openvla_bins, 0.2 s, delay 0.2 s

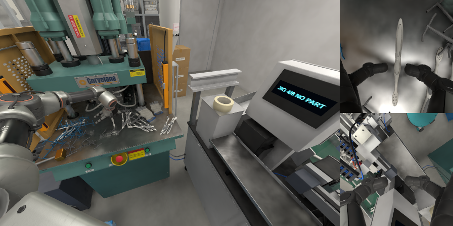R 432 116 160, 0 78 63, -96 -19 23, 26, tips 0 -23 129, 23 101 131, 0 21 130, -23 101 131. L -432 31 870, -34 46 82, 85 -22 48, 26, tips 0 22 129, 23 -100 131, 0 -21 131, -23 -100 131. Base. Head 17 39. Camera 1551, 0 -78 -63

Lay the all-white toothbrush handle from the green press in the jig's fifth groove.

128 128 128 128 128 128 52 128 128 128 128 128 128 128 128 128 128 128 128 128 135 133 128 128 128 51 128 128 128 128 128 128 128 128 128 128 128 128 128 128 128 128 128
